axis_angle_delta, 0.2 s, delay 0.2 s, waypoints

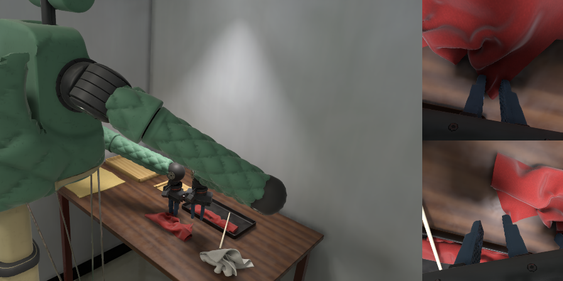R 581 -184 82, 0 1 -100, -51 86 1, 28. L 604 -9 13, 0 0 -100, -5 100 0, 20. Base. Camera -443 -1088 957, 71 60 -35, 67 -74 9

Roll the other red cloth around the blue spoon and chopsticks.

right position: 0.0 0.0 0.0; rotation: -0.03 -0.32 0.95 0.7
left position: 0.0 0.3 -0.2; rotation: 0.63 0.77 -0.08 0.4; gripper: 1.2
base: 0.0 0.0 0.0
